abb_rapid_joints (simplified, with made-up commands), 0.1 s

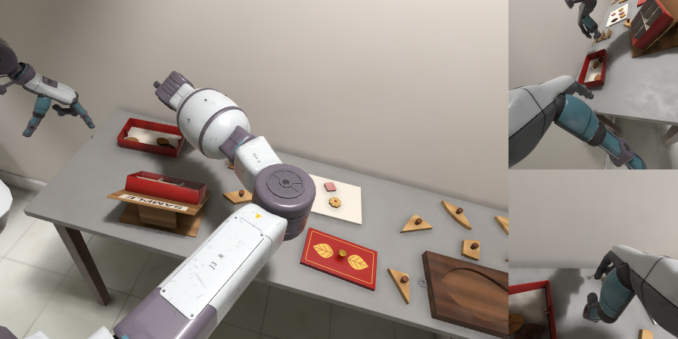R joints 127 10 -94 83 54 -87 91, 861 130 76, 1 -2 -100, 96 -29 2, 20, tips 24 29 133, 25 86 135, 9 54 93. L joints 54 97 -24 114 104 -50 -18, 607 489 80, -5 3 -100, -82 57 6, 106, tips 69 40 133, 33 -130 154, 8 -44 91. Torso joints 288. Base. Camera 192 -356 802, 64 27 -72, 52 -84 14
T_ROB_R: MoveAbsJ [127.0,10.4,-94.0,83.0,53.5,-87.5,91.4], v10, fine, tool0;
T_ROB_R: g_MoveTo 20.4;
T_ROB_R: Set_thumb [24.4,29.4,133.3];
T_ROB_R: Set_index [25.5,86.5,135.4];
T_ROB_R: Set_middle [8.8,53.9,92.7];
T_ROB_L: MoveAbsJ [53.6,97.4,-23.9,113.8,104.4,-49.5,-18.1], v10, fine, tool0;
T_ROB_L: g_MoveTo 106.1;
T_ROB_L: Set_thumb [69.2,39.5,132.7];
T_ROB_L: Set_index [33.3,-129.6,153.6];
T_ROB_L: Set_middle [7.9,-44.4,90.5];
Set_torso [288.0];
Set_base [0.0,0.0,0.0];

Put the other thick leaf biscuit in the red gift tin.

T_ROB_R: MoveAbsJ [128.0,15.9,-95.3,84.8,54.6,-83.4,87.5], v400, fine, tool0;
T_ROB_R: g_MoveTo 20.9;
T_ROB_R: Set_thumb [24.5,29.5,133.3];
T_ROB_R: Set_middle [8.8,53.9,92.8];
T_ROB_L: MoveAbsJ [53.5,97.3,-23.9,113.8,104.2,-49.7,-18.0], v10, fine, tool0;
T_ROB_L: g_MoveTo 106.0;
T_ROB_L: Set_index [33.0,-129.6,153.6];
T_ROB_L: Set_middle [7.9,-44.4,90.4];
Set_base [0.0,-0.1,0.0];
